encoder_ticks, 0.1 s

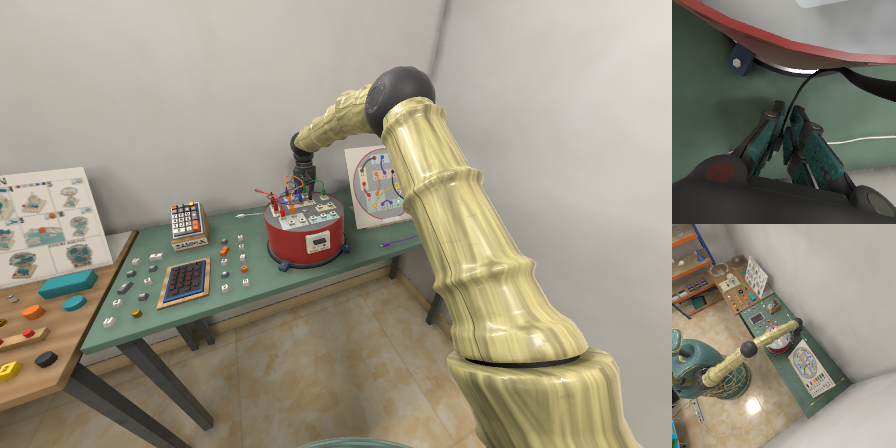R joints 125 6 17 62 -19 -67 -146, 950 -167 53, -2 1 -100, 34 94 0, 10. Torso joints 388. Base. Head -18 34. Camera 134 -28 495, 79 -26 -56, -31 -95 0
3475,2115,2247,2758,1837,1285,382,10,388,0,0,2048,1844,2435

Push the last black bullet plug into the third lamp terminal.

3460,2112,2236,2679,1894,1187,487,9,388,0,0,2048,1844,2435
